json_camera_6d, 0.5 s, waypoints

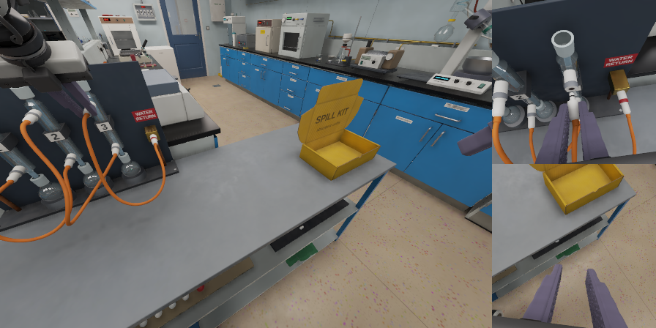R 354 -25 242, 7 43 90, 98 11 -14, 36. L -408 -136 425, -29 29 91, 87 -31 38, 15. Base. Head 10 40. Camera 498, 0 -77 -64
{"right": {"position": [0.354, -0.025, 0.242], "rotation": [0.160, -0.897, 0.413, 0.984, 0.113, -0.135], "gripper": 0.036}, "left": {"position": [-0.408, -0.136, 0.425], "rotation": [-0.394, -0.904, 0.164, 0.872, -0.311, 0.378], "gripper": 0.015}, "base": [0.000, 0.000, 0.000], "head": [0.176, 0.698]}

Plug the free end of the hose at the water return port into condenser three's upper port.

{"right": {"position": [0.354, -0.025, 0.242], "rotation": [0.160, -0.897, 0.413, 0.984, 0.113, -0.135], "gripper": 0.036}, "left": {"position": [-0.419, -0.150, 0.441], "rotation": [-0.393, -0.906, 0.155, 0.872, -0.315, 0.374], "gripper": 0.000}, "base": [0.000, 0.000, 0.000], "head": [0.174, 0.698]}
